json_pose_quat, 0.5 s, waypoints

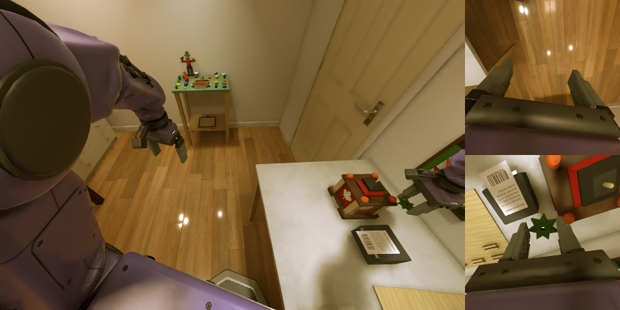R 524 -475 215, 0 0 -100, 99 14 0, 46. L 400 330 329, 0 0 -100, 0 100 0, 94. Base. Camera 126 23 712, 65 20 -74, 30 -95 0
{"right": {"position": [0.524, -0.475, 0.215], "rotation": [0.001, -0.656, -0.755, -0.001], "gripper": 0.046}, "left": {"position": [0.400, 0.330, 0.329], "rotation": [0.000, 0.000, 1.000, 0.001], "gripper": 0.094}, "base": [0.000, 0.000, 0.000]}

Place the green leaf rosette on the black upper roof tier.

{"right": {"position": [0.615, -0.418, 0.245], "rotation": [0.001, -0.654, -0.756, 0.000], "gripper": 0.037}, "left": {"position": [0.401, 0.330, 0.329], "rotation": [0.000, 0.000, 1.000, 0.000]}}
